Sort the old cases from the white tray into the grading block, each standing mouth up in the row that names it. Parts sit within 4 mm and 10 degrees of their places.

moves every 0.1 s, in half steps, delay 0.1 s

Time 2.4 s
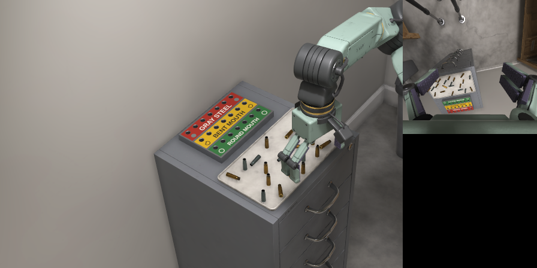C543 R527733466500600500418500443120e580702533

hold
B502499506
B507495520
B514491537
B520489551
B523488558
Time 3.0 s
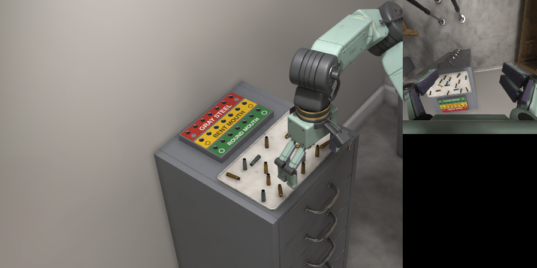C543 R523733462500600500422500437120e574702533

B522488556
B517490543
B510494528
hold
hold
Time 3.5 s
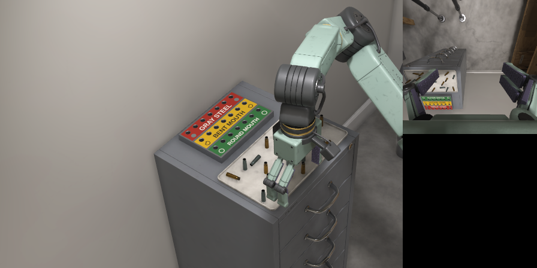C543 R516733453500600500433500426120e553702530

hold
hold
hold
hold
R505516524501500502460
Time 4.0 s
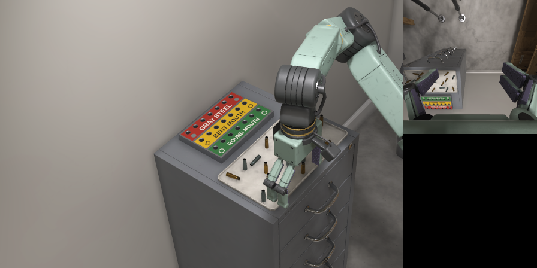C543 R516733453500600500433500426120e553702530

R510534551504500503460
R515548575504500504460
R517556588504500504460
R519562596505500506460
R519564596505500506460e585548558
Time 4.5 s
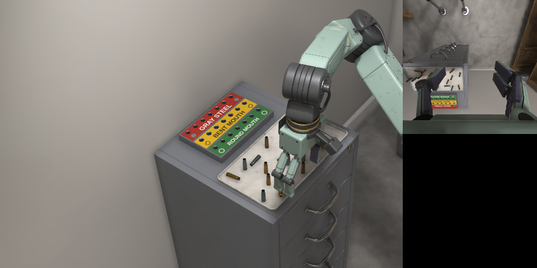C543 R520744470496600503433500426094e561711541

R518560594504500504460e599532547
R518560594506500504460e605526537
R518560594507500505460e612522527
R518562594507500505460e618514517
R520562595505500506467e611528512
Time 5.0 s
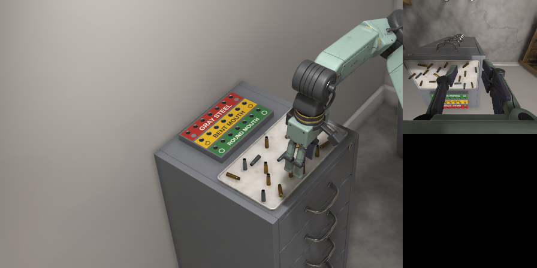C543 R524761495491599508433500426048e587722553

R520562598505500506500
R519562596505500506500
R518560594507500505500
R518560594507500505500
R518558589507500505500
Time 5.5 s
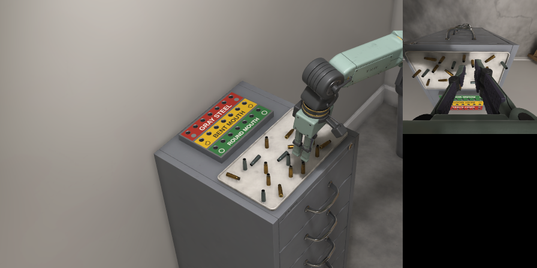C543 R530778521486598512433500426019e613736556

R512546570
R509532549504502503500
R504514525
R502504508503500501500
hold
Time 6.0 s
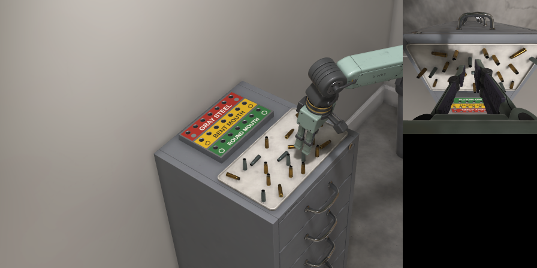C543 R532787535484598515432500426019e626747554

hold
R499516498
R498532496
R501540497
R500536500
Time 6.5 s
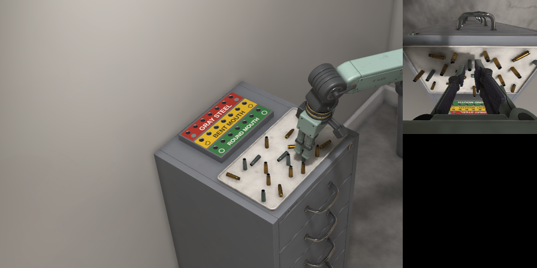C543 R532791534484597515433500426019e626748554

R500522500
R500510500500500500488
R500502500
hold
hold
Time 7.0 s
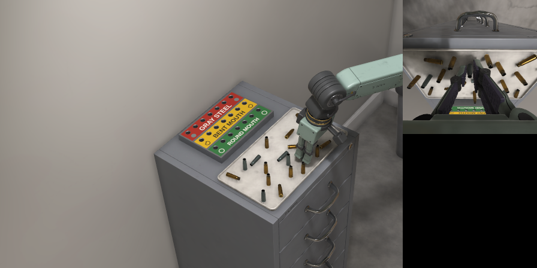C543 R532796534484597515433500426010e627751554

hold
hold
R500496500500500500497
R496480506
R489460519
R471448550
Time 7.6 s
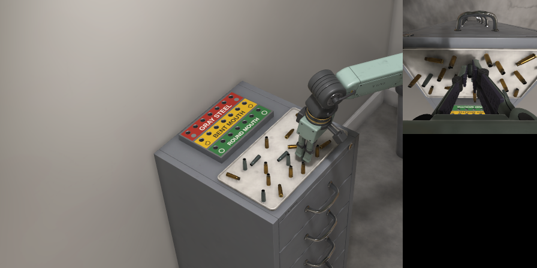C543 R532794535484597515433500426010e626750554

R454446583
R446464603
R443486605
R443498605
R442500607
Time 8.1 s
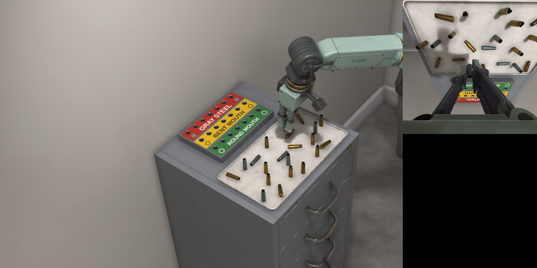C543 R521784555484598515433500426009e618744556

R443502605e445506510
R442502607
R442504607
R444502604
R443510605
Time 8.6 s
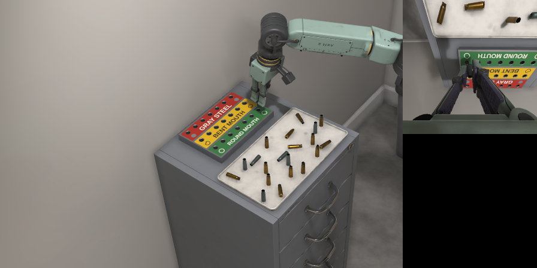C543 R505784584484598514433500426009e601744559

R445520601
R455526580
R471524555
R487518527
R496510509
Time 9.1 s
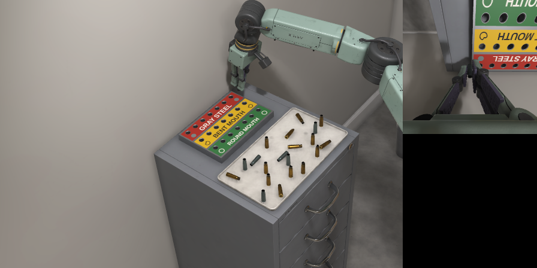C543 R493788606484598514433500426009e582744558

R498504501
hold
hold
R500504500
R500508500
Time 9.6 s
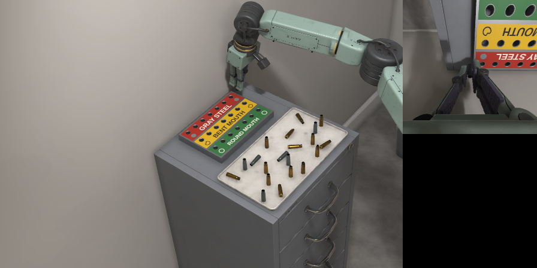C543 R492789607484597515433500426009e582745558

R501512502
R501512502
R500512500
R498510501
R498510501
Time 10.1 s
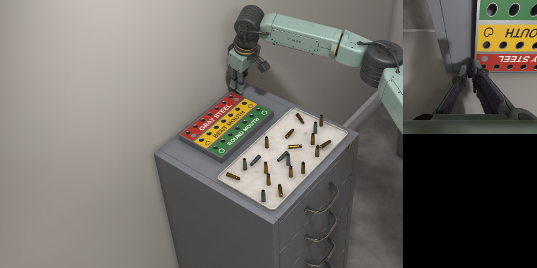C543 R492792608484597515433500426009e582746558

R500510500
R502508499500500500509
R500506500
hold
hold
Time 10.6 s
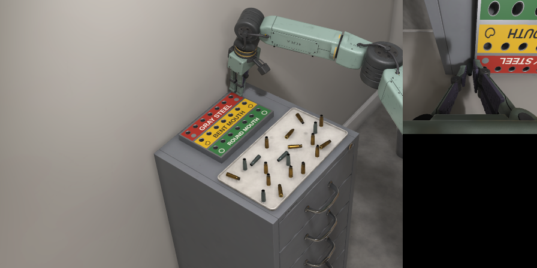C543 R492794608484597515433500426017e582747558

hold
hold
hold
hold
hold
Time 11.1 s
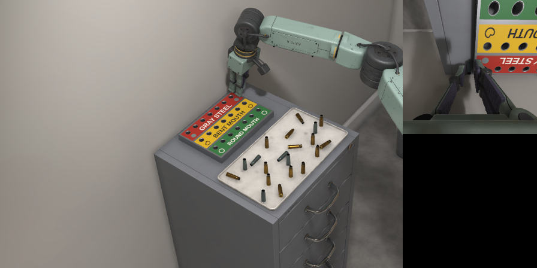C543 R492794608484597515433500426019e582747558

hold
hold
R520480481
R543462461
R566460445e584494507
R576476433
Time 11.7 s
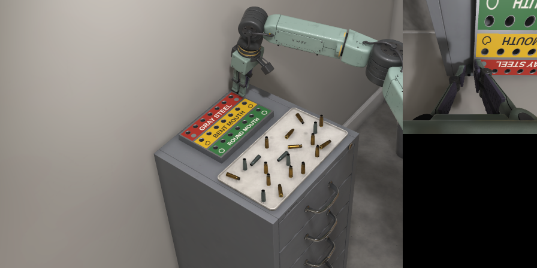C543 R496791604484597516433500426019e588746559

R580490427
R582496426
R582500426
R583502425
R582500426
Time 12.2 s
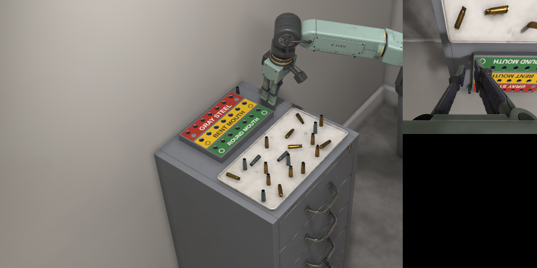C543 R517787585483597516433501426019e614747557

R582500426e581514475
R580500427
R578502428
R560500446
R540500464
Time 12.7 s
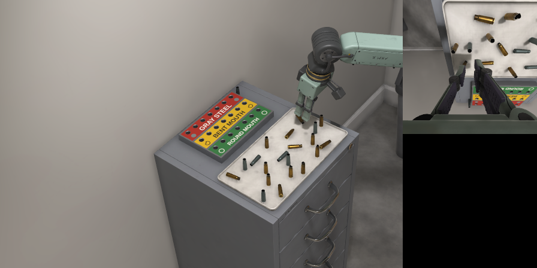C543 R538787565483597516433501426019e636749550

R521500480
hold
hold
hold
R498518501
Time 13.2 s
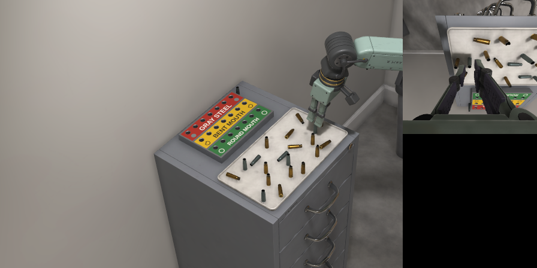C543 R544787560483597515433500426019e642750547

R499534503
R501540502
R502534499
R501524497
R500510500500500500489
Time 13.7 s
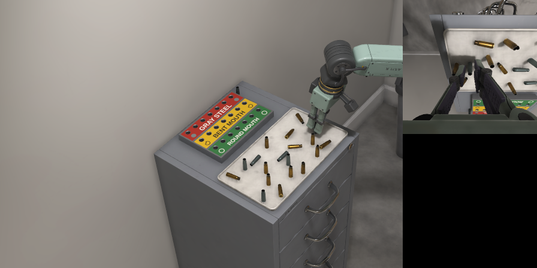C543 R544795560484597515433500426019e642754547

hold
hold
hold
hold
hold
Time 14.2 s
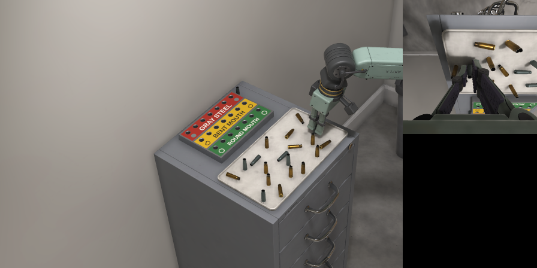C543 R544796561484597515433500426010e642754547

R498496501500500500497
R493480504
R481460512
R453448535
R423444556
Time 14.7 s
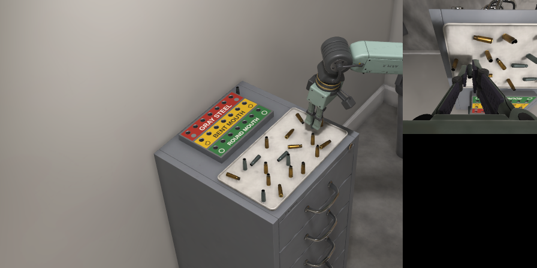C543 R541790563484597515433500426010e640752548

R408464566e405480538
R406486567e404490532
R405500570
R403502570
R403502570
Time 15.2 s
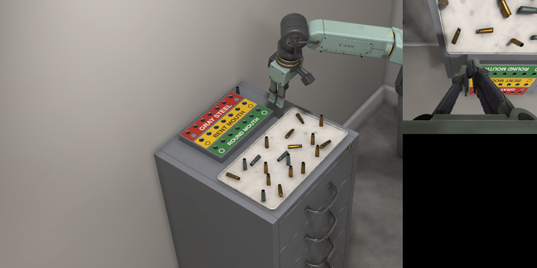C543 R516784580484598514433500426010e615745557

R401504571
R403512570
R407520569
R428524554
R452524537
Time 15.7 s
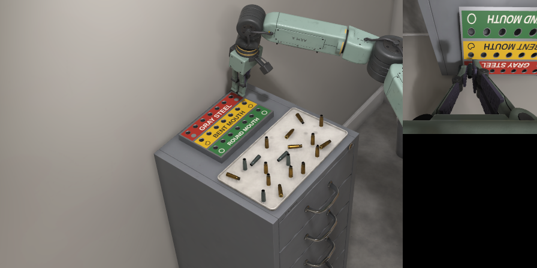C543 R491787598484598514433500426010e587743558

R477518521
R493510508
hold
hold
R500502500
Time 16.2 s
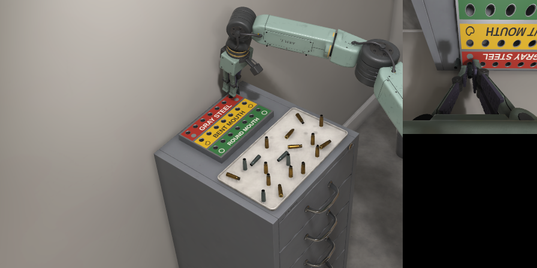C543 R487789602484598515433500426010e579745557

hold
R500502500
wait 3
R500502500
R500506500
R502508499
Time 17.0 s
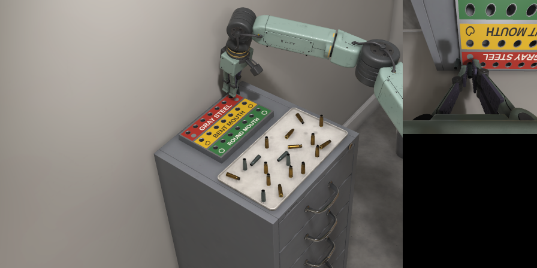C543 R487790602484597515433500426010e579745557

R502510499
R500512500
R500512500
R500510500
R500508500
